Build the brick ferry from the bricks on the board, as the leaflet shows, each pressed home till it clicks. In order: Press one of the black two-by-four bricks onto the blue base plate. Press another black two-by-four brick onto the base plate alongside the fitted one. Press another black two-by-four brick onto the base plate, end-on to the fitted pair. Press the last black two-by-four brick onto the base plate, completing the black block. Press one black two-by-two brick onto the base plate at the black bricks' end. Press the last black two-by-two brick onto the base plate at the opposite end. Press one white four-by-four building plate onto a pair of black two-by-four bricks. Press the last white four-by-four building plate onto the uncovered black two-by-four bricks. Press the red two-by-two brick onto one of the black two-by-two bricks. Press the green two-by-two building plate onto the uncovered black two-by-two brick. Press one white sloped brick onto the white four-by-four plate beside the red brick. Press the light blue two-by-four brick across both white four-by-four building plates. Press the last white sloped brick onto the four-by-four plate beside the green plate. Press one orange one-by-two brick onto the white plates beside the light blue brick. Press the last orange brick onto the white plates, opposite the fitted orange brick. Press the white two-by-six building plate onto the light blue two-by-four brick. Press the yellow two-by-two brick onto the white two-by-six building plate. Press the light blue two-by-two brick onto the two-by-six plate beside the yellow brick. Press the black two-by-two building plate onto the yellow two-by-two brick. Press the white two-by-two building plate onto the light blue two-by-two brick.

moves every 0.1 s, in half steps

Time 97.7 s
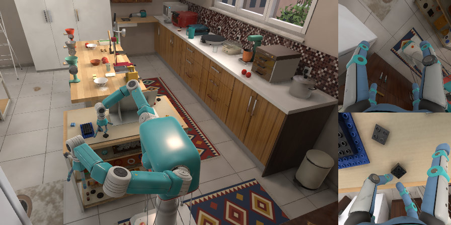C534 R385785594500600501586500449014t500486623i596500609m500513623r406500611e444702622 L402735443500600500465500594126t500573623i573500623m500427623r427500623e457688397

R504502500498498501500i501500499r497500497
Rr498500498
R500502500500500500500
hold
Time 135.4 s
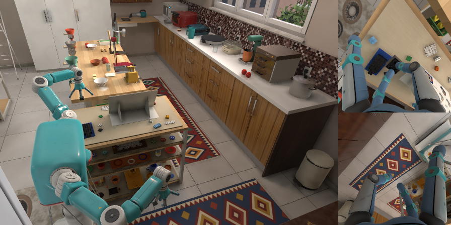C534 R500769429500600500458500591019t500484623i592500612m500516623r404500609e454719373 L330741649498600501469499595009t500512622i587500616m500490621r413500616e287686590

B465500498
B471500498
B476500498
B481500498
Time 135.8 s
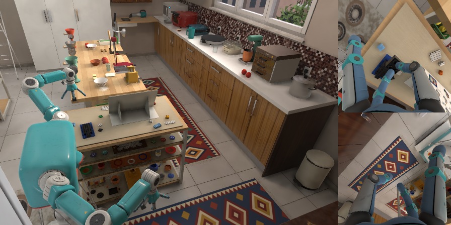C534 R488768424500600500458500591019t500484623i592500612m500516623r404500609e440718367 L318741645499600501468498595009t500512622i587500616m500490621r413500616e274686584

B486500498
B491500498
hold
hold
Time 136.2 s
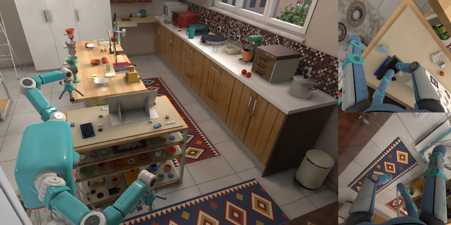C534 R484768422500600500458500591019t500484623i592500612m500516623r404500609e436718365 L314740643499600501469498595009t500512622i587500616m500490621r413500616e270686583

hold
hold
hold
hold
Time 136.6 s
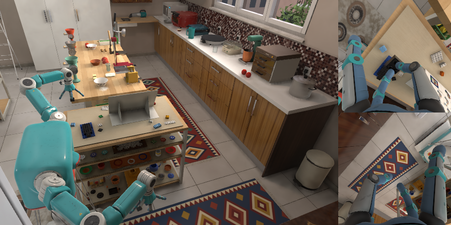C534 R484768422500600500458500591019t500484623i592500612m500516623r404500609e436718365 L314740643499600501469498595009t500512622i587500616m500490621r413500616e270686583

L506508503
L517522506500498500500
L534546510500496500500
L548566511500496500500
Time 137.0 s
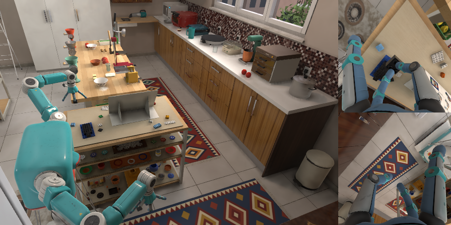C534 R484768422500600500458500591019t500484623i592500612m500516623r404500609e436718365 L320748645499600501467499594009t500512622i587500616m500490621r413500616e272687586

L554574506500496500500
L556574497501494502500
L551572484503494501500
L543572475502496499500e529518538
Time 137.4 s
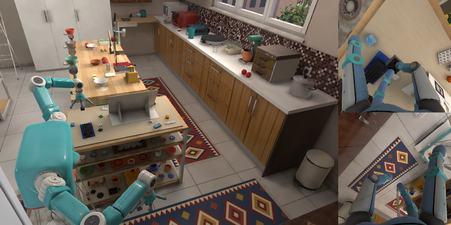C534 R484768422500600500458500591019t500484623i592500612m500516623r404500609e436718365 L332764643498600502463498593009t500512622i587500616m500490621r413500616e279688594

L533572462502496499500
L527572452500496500500
L517560446500496500500
L511546447502496499500
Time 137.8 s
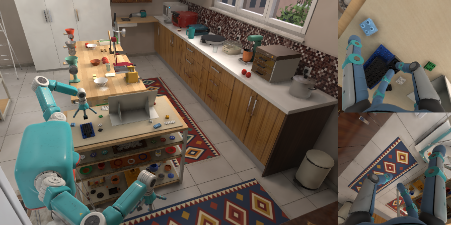C534 R484768422500600500458500591019t500484623i592500612m500516623r404500609e436718365 L338779633498600502460498592009t500512622i587500616m500490621r413500616e282690598

L504530459500496500500
L500518472
L497506488500498500500
L497500495
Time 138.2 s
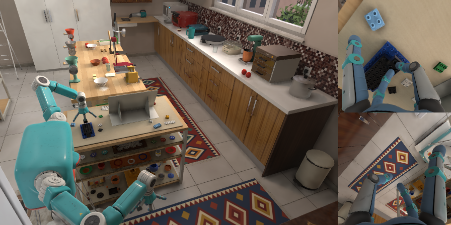C534 R484768422500600500458500591019t500484623i592500612m500516623r404500609e436718365 L338783628498600502458498591009t500512622i587500616m500490621r413500616e283689598

hold
hold
hold
hold
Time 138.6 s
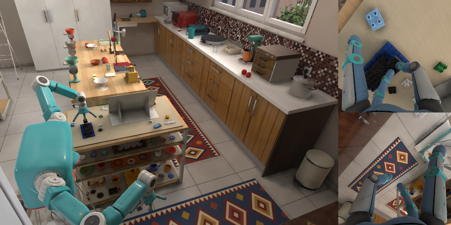C534 R484768422500600500458500591019t500484623i592500612m500516623r404500609e436718365 L338783628498600502458498591009t500512622i587500616m500490621r413500616e283689598

L497496502
L495494503
hold
L496496500
